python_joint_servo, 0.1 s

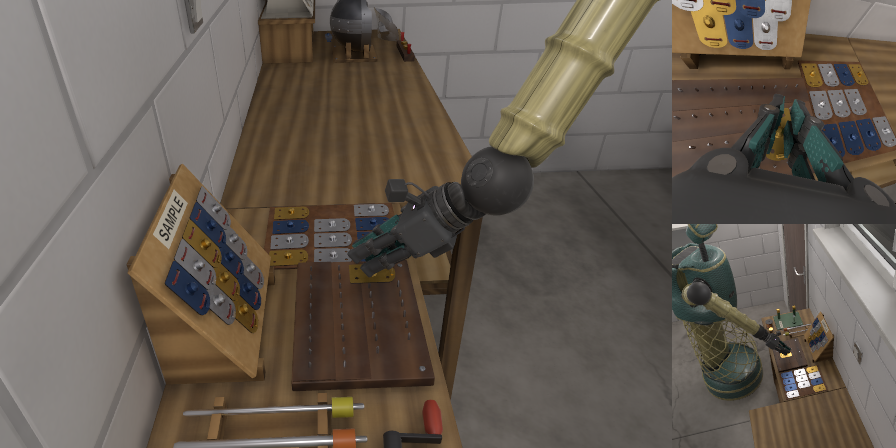R joints 135 33 13 127 8 31 131, 726 -233 97, 69 19 -70, 27 -96 0, 12. Torso joints 619. Base. Camera 405 281 571, 49 -66 -57, -81 -58 -2
arm.servo_j([2.363, 0.568, 0.227, 2.220, 0.134, 0.542, 2.284])
arm.gripper.move(0.012)
torso.move(0.619)
base.move(0.000, 0.000, 0.000)

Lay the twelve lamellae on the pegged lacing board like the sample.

arm.servo_j([2.354, 0.539, 0.262, 2.315, 0.159, 0.647, 2.301])
arm.gripper.move(0.000)
torso.move(0.620)
